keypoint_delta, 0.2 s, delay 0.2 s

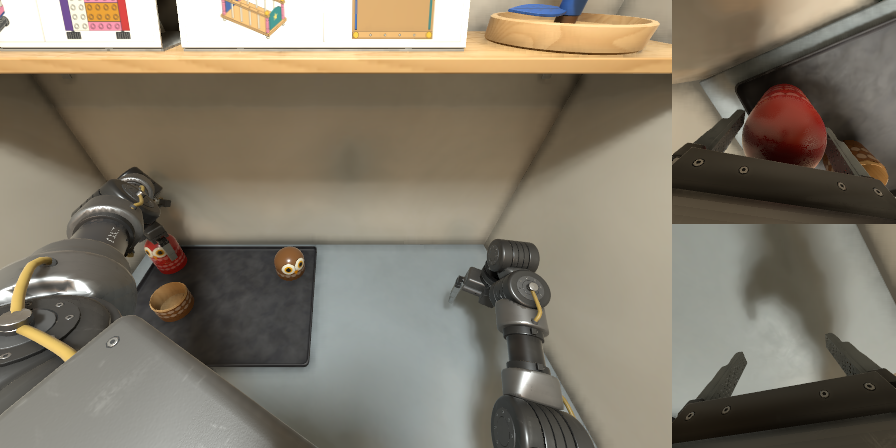R 371 635 355, 0 100 0, 88 0 -48, 110. L -575 651 577, 1 100 0, 83 0 -56, 104. Base. Head 29 43. Camera 737, 0 68 73, 100 0 0

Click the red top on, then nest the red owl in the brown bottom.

R500500500 L500500501467499521533499476 B500500500
